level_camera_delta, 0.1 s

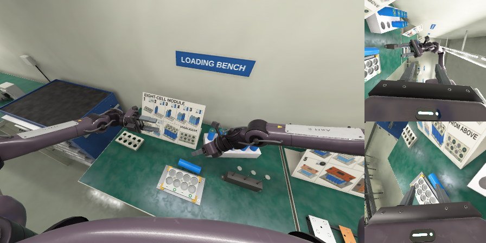R 77 549 282, -65 75 11, 67 49 56, 53. L -120 416 342, 97 0 -23, 0 -100 0, 53. Base. Camera 738, 0 75 66, 100 0 0

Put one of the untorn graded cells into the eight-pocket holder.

R489530499508484474500 L500499500500500500500 B500500500
